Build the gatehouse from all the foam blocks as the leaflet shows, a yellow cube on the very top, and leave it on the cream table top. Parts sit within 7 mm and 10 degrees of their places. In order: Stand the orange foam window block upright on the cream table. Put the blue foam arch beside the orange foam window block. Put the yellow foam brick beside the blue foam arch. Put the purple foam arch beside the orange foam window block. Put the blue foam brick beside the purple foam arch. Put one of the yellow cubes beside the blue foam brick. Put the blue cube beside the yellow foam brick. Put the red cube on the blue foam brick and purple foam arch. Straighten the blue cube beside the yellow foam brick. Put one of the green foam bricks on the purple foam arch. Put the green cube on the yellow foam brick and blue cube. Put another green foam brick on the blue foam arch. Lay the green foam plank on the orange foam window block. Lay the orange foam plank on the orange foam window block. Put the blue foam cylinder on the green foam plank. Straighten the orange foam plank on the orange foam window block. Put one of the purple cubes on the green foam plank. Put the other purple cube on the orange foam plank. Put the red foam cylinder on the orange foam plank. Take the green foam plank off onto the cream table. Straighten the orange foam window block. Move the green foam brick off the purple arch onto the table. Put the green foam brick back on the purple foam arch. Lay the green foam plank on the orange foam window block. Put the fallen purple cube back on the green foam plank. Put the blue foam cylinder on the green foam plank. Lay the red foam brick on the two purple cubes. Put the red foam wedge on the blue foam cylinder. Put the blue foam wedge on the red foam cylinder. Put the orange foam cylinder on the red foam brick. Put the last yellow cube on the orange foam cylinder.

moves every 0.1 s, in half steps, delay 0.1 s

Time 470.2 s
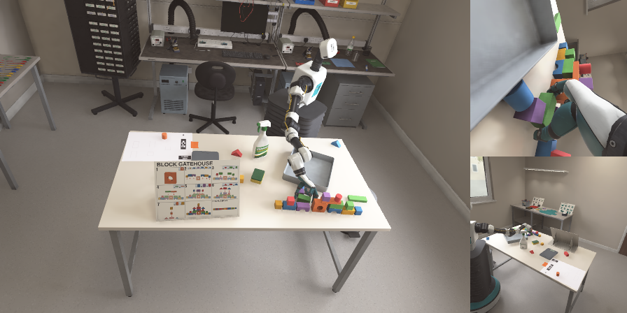C539 R626802544481581445595501469069t515504625i524588625m506589625r490540566l479539559e612762656

R537410527523514497500t500511500i500489500m500489500
R557410534532518498500t500502500i500499500m500499500
R569418540534520499500t500507500i500497500m500497500r500500498l500500498
R574424543536520497500t500503500i500498500m500497500r500500501l501500500
R576426545534522499500m500497500r500501500
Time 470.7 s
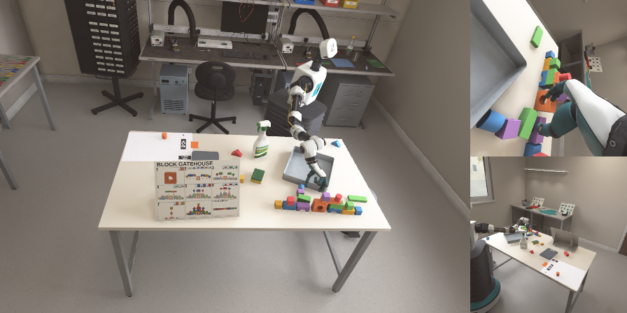C539 R640784552477593470590508456052t515514625i524581626m506581625r490540565l479539559e622757652

R574426546530526502500t500499500i500499500m500499500r500500501l500500501
R577426547522532506500t500504500i500498500m500498500
R577426547517536509500t500501500i500499500m500499500
R577428547515538509500
R577428547515538509500
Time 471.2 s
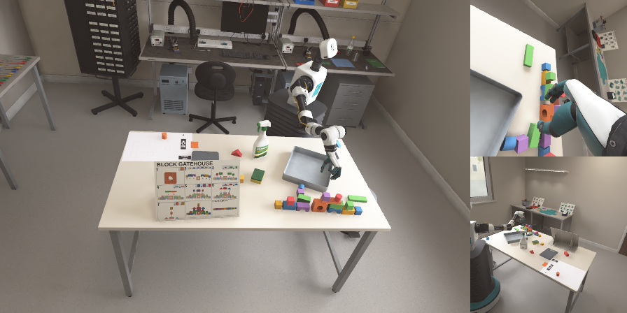C539 R656769562469595492576520438049t515515625i524579626m506579625r490540566l479539559e642751650

R574430546513538510500t500499500
R574428546509538508500
R574428546503538508500
R573428547497538505500
R574428549492538506500
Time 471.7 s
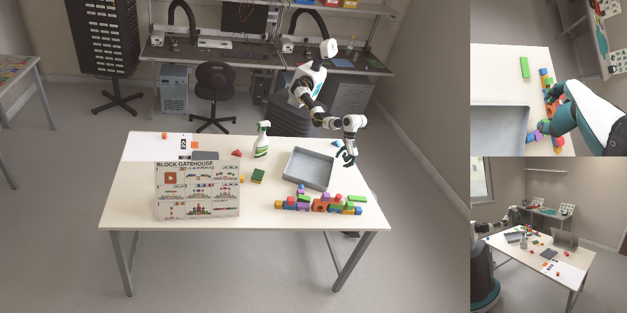C539 R675751574464593509549527417050t515514625i524579626m506579625r490540566l479539559e662741653

R574428549491538505500
R575428548491540505500
R573430547491540505500
R571432546492538506500
R560440542492532506500
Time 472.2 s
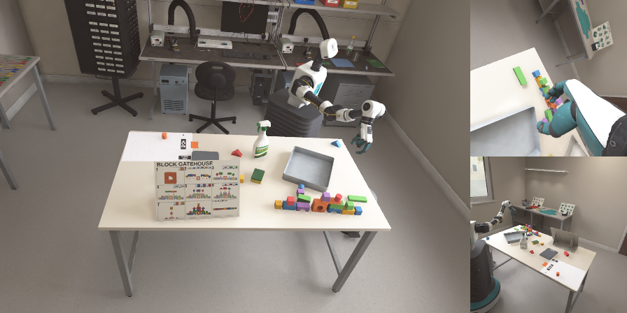C539 R691737583464592513522522405050t515514625i524579626m506579625r490540566l479539559e678730660

R550450535494526505500
R528470523496516501500
R511484511
R498496504500502500500
hold
